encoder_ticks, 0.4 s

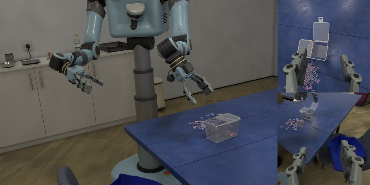R joints 32 -5 65 -122 82 -78, 584 2 216, 16 88 -44, 98 -19 -1, 70. L joints 36 10 67 -26 -92 45, 581 454 178, 10 57 -81, 82 -51 -25, 70. Torso joints 532. Camera 1722 669 548, -89 -37 -28, -36 93 -9
2417,1996,2788,664,2982,1164,70,2454,2157,2816,1750,999,2562,70,532

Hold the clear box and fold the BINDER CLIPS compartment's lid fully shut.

done
